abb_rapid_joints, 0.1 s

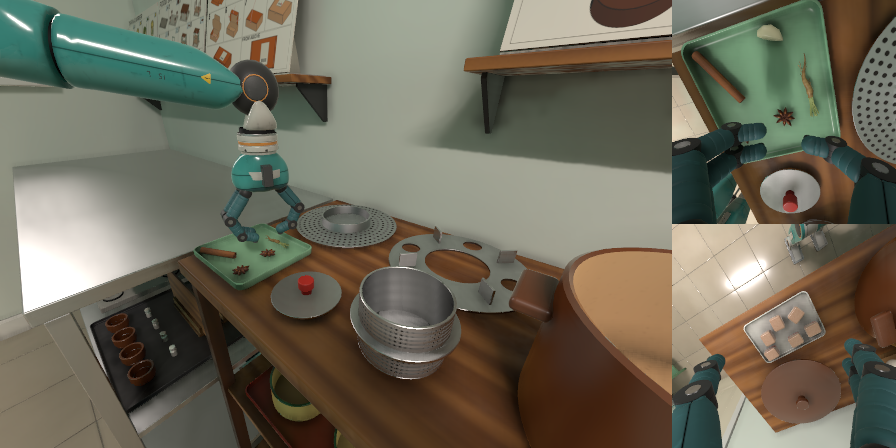R joints 86 100 -78 117 103 -81 -29, 369 -393 200, 0 0 -100, 43 90 0, 126, tips 0 -75 146, 12 74 147, -12 74 147. L joints 41 80 -42 99 -97 81 8, 409 434 48, -3 0 -100, 95 -32 -2, 33, tips 0 26 130, 12 -25 131, -12 -25 131. Torso joints 482. Base. Head 42 25. Camera 177 61 269, 67 60 -42, 67 -74 0
T_ROB_R: MoveAbsJ [85.9,100.0,-77.8,116.6,102.6,-81.0,-29.2], vmax, fine, tool0;
T_ROB_R: g_MoveTo 126.1;
T_ROB_R: Set_thumb [0.0,-74.9,145.6];
T_ROB_R: Set_index [11.5,73.7,146.7];
T_ROB_R: Set_middle [-11.5,73.7,146.7];
T_ROB_L: MoveAbsJ [41.2,80.1,-42.4,98.6,-97.3,81.1,8.1], vmax, fine, tool0;
T_ROB_L: g_MoveTo 33.3;
T_ROB_L: Set_thumb [0.0,25.8,129.6];
T_ROB_L: Set_index [11.5,-24.7,130.8];
T_ROB_L: Set_middle [-11.5,-24.6,131.1];
Set_torso [481.6];
Set_base [0.0,0.0,0.0];
Set_head [41.9,25.1];

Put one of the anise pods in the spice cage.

T_ROB_R: Set_index [11.5,73.6,146.8];
T_ROB_R: Set_middle [-11.5,73.6,146.8];
T_ROB_L: MoveAbsJ [40.1,78.6,-43.3,96.2,-98.8,79.2,6.6], vmax, fine, tool0;
T_ROB_L: g_MoveTo 33.0;
T_ROB_L: Set_thumb [0.0,25.6,129.9];
T_ROB_L: Set_index [11.5,-24.4,130.7];
T_ROB_L: Set_middle [-11.5,-24.7,131.1];
Set_base [0.0,-0.1,0.0];
